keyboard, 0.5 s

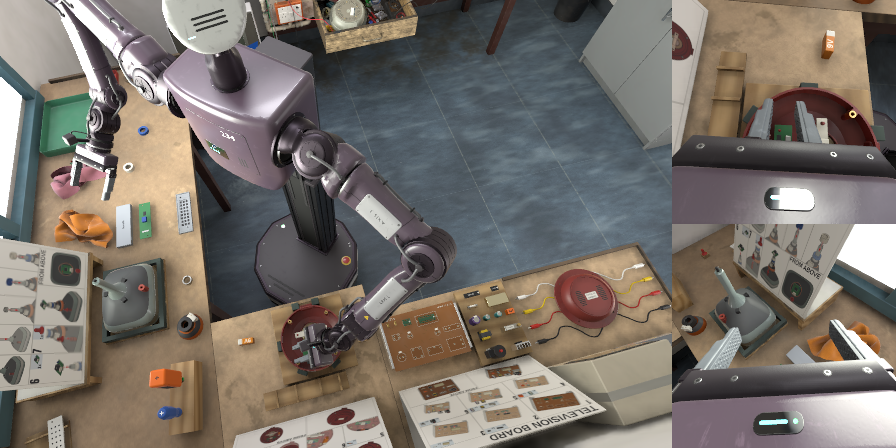R -765 950 566, -35 57 -74, -90 0 43, 110. L -152 1166 120, -67 73 -15, -22 0 98, 27. Base. Camera 1255, -3 91 42, 100 3 0

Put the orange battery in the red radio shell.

R> a1 L> a102 w26 i1 e2 l7
